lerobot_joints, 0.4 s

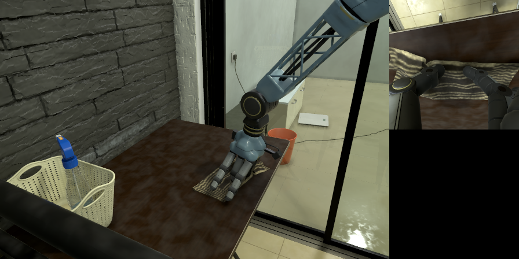R joints 11 66 -1 73 0 30 -90, 896 -178 750, 17 -5 -98, 21 98 -2, 33, tips 0 -30 176, 30 124 157, 0 27 178, -30 123 159. Torso joints 546. Camera 632 565 1299, 46 -78 -43, -87 -49 -5
{"j1.pos": 10.9, "j2.pos": 66.4, "j3.pos": -1.4, "j4.pos": 73.5, "j5.pos": 0.5, "j6.pos": 29.8, "j7.pos": -89.7, "grip.pos": 22, "thumb_x.pos": 0.0, "thumb_y.pos": -29.7, "thumb_z.pos": 175.9, "index_x.pos": 30.3, "index_y.pos": 124.0, "index_z.pos": 157.2, "middle_x.pos": 0.0, "middle_y.pos": 26.9, "middle_z.pos": 177.7, "ring_x.pos": -30.3, "ring_y.pos": 122.8, "ring_z.pos": 158.8, "t1.pos": 546.3}

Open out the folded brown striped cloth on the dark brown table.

{"j1.pos": 10.8, "j2.pos": 66.5, "j3.pos": -1.5, "j4.pos": 73.4, "j5.pos": 0.4, "j6.pos": 29.8, "j7.pos": -89.6, "grip.pos": 15, "thumb_x.pos": 0.0, "thumb_y.pos": -24.6, "thumb_z.pos": 175.9, "index_x.pos": 30.3, "index_y.pos": 124.3, "index_z.pos": 156.9, "middle_x.pos": 0.0, "middle_y.pos": 21.9, "middle_z.pos": 177.8, "ring_x.pos": -30.3, "ring_y.pos": 125.2, "ring_z.pos": 156.4, "t1.pos": 546.1}
